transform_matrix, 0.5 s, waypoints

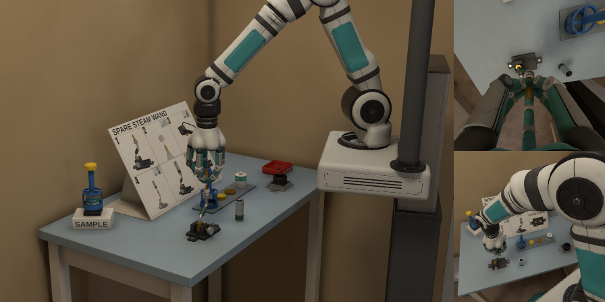R 480 147 167, 0 0 -100, -99 -12 0, 11, tips 0 -15 146, 12 -5 147, 7 10 146, -8 10 146, -14 -4 146. Base. Camera 10 1860 814, 22 -93 -31, -97 -24 1
matrix: 0.119 -0.993 0.001 0.480 -0.993 -0.119 0.001 0.147 -0.001 -0.001 -1.000 0.167; gripper: 0.011; thumb: 0.000 -0.015 0.146; index: 0.012 -0.005 0.147; middle: 0.007 0.010 0.146; ring: -0.008 0.010 0.146; little: -0.014 -0.004 0.146
base: 0.000 0.000 0.000

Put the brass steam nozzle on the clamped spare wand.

matrix: 0.119 -0.993 0.001 0.478 -0.993 -0.119 0.001 0.146 -0.001 -0.001 -1.000 0.156; gripper: 0.000; thumb: 0.000 0.000 0.137; index: -0.010 0.004 0.131; middle: -0.006 -0.007 0.131; ring: 0.005 -0.007 0.132; little: 0.009 0.001 0.131
